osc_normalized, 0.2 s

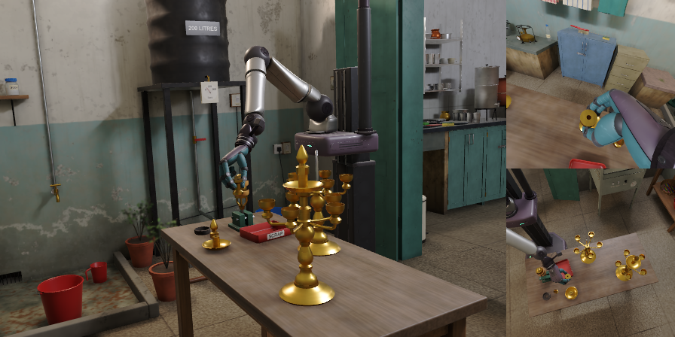R 563 372 199, -2 46 -89, 100 6 1, 13, tips 15 32 124, 24 61 126, 6 59 125, -10 43 56, -22 41 51. Base. Camera 990 1696 462, -34 -93 -15, -94 35 -5

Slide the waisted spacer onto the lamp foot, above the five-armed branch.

[-0.145, 0.117, 0.211, 0.010, 0.008, -0.070, 1.00, 0.000, 0.000, 0.000, 0.000, 0.000, 0.000, 0.000, 0.000, 0.000, 0.000, 0.000, 0.000, 0.000, 0.000, 0.000, 0.000, 0.000, 0.000]
